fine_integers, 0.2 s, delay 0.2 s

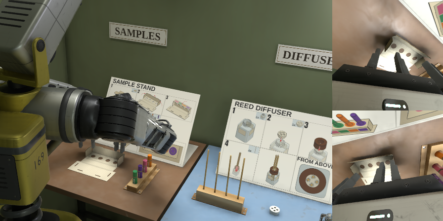R 521 -113 60, 2 8 -100, -29 -95 -8, 16. L 531 23 59, -6 -5 -100, 4 -100 5, 40. Base. Camera -652 -402 782, 91 8 -41, 11 -99 5
52149,-11317,6001,-30302,4511,-120,1617,53051,2309,5880,30916,587,-995,4043,0,0,0

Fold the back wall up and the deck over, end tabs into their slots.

55781,-9676,6251,-28944,4287,-534,1617,51123,2221,6046,28755,8714,-2581,4042,7,0,0
